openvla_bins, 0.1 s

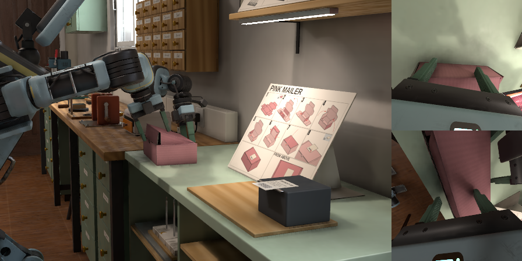R -135 8 1726, 32 92 23, 91 -37 21, 76. L -25 38 1812, 15 98 -9, 25 -13 -96, 90. Base. Camera 362, 0 -99 -15

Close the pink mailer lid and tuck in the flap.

126 133 128 128 127 130 185 128 128 128 128 128 128 208 128 128 128
